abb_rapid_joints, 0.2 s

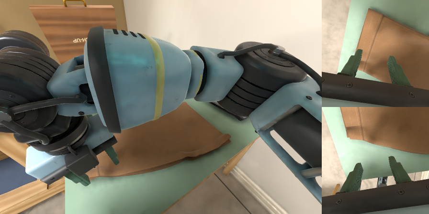R joints 139 -6 -84 94 -78 99 -109, 383 99 109, 4 -8 -100, 50 -86 9, 56. L joints 131 42 -78 106 -82 99 96, 510 179 111, 4 -7 -100, 50 -86 8, 54. Torso joints 274. Base. Head -9 39. Camera 238 -13 385, 77 -12 -63, -15 -99 0
T_ROB_R: MoveAbsJ [138.6,-5.5,-83.7,94.2,-77.8,98.7,-109.3], vmax, fine, tool0;
T_ROB_R: g_MoveTo 55.6;
T_ROB_L: MoveAbsJ [130.7,41.8,-78.0,106.0,-82.1,99.1,95.9], vmax, fine, tool0;
T_ROB_L: g_MoveTo 54.1;
Set_torso [273.7];
Set_base [0.0,0.0,0.0];
Set_head [-8.6,39.0];

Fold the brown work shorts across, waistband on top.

T_ROB_R: MoveAbsJ [138.6,-5.6,-83.7,94.2,-77.8,98.7,-109.3], vmax, fine, tool0;
T_ROB_L: MoveAbsJ [130.7,41.9,-78.0,106.1,-82.1,99.0,95.8], vmax, fine, tool0;
Set_base [1.9,9.6,-0.6];
Set_head [-8.6,39.1];
